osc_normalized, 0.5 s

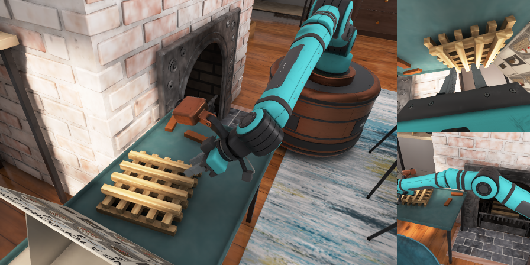R 1008 -640 565, -14 -69 -71, 98 -20 0, 34. Base. Camera 1555 -581 1100, -80 -6 -60, -11 99 3

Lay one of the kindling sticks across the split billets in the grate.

[-0.036, -0.105, -0.274, 0.004, -0.002, -0.013, 0.38, -0.002, 0.000, 0.000]
